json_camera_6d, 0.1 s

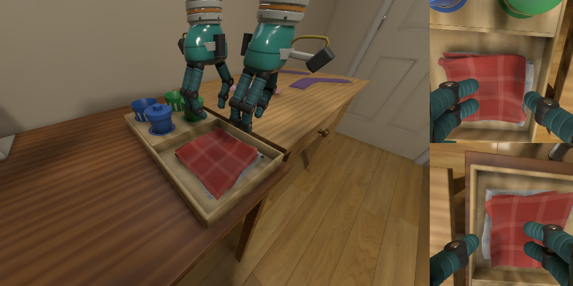R 74 -53 297, -7 75 66, -65 47 -60, 46, tips 0 -32 146, 12 31 147, -12 31 147. L -9 -84 338, 5 81 58, 75 -42 52, 47, tips 0 32 145, 12 -31 147, -12 -31 147. Base. Head -10 38. Camera 260, 0 -79 -62
{"right": {"position": [0.074, -0.053, 0.297], "rotation": [0.759, 0.467, -0.454, -0.647, 0.466, -0.604], "gripper": 0.046, "thumb": [0.000, -0.032, 0.146], "index": [0.012, 0.031, 0.147], "middle": [-0.012, 0.031, 0.147]}, "left": {"position": [-0.009, -0.084, 0.338], "rotation": [-0.663, -0.407, 0.628, 0.747, -0.418, 0.518], "gripper": 0.047, "thumb": [0.000, 0.032, 0.145], "index": [0.012, -0.031, 0.147], "middle": [-0.012, -0.031, 0.147]}, "base": [0.000, 0.000, 0.000], "head": [-0.175, 0.665]}

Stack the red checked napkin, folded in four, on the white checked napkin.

{"right": {"position": [0.083, -0.060, 0.274], "rotation": [0.772, 0.444, -0.455, -0.633, 0.476, -0.610], "gripper": 0.050, "thumb": [0.000, -0.034, 0.146], "index": [0.012, 0.033, 0.147], "middle": [-0.012, 0.033, 0.146]}, "left": {"position": [-0.047, -0.076, 0.298], "rotation": [-0.657, -0.415, 0.629, 0.753, -0.409, 0.516], "gripper": 0.050, "thumb": [0.000, 0.033, 0.145], "index": [0.012, -0.033, 0.147], "middle": [-0.012, -0.033, 0.147]}, "base": [0.000, 0.000, 0.000], "head": [-0.174, 0.665]}
